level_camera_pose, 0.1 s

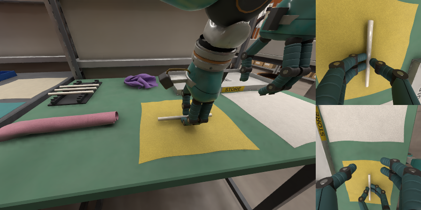R 234 92 258, -2 100 9, 16 9 -98, 50, tips 0 -34 145, 12 33 147, -12 34 147. L 78 178 242, -5 95 29, -13 -30 95, 4, tips 0 11 145, 12 -11 146, -12 -11 146. Base. Head -9 31. Camera 201, 0 52 85, 100 0 0
R559523315498600509516509402050t500500500i500500500m500500500 L520544310495595529487470595004t500500500i500500500m500500500 B500500500 E500500

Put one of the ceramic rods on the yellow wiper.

Rm500500499 L519545310495595530487470595000t500492497i500508497m500507497
